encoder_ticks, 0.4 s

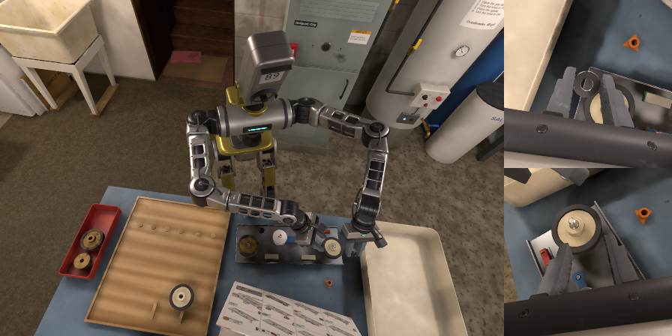R joints 90 8 -90 75 -99 46 13, 559 136 106, 38 60 -70, 84 -54 0, 38. L joints 109 39 -111 77 -86 62 29, 618 236 109, 42 -7 -90, -16 -99 0, 29. Torso joints 356. Base. Camera 776 -221 1014, -53 17 -83, 23 97 5
3075,2141,1027,2900,922,2570,2192,38,3283,2495,784,2926,1068,2752,2377,29,356,0,0,2048

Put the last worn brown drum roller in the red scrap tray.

3073,2363,1027,3130,898,2576,2230,38,3296,2512,779,3064,1032,2746,2463,17,356,0,0,2048
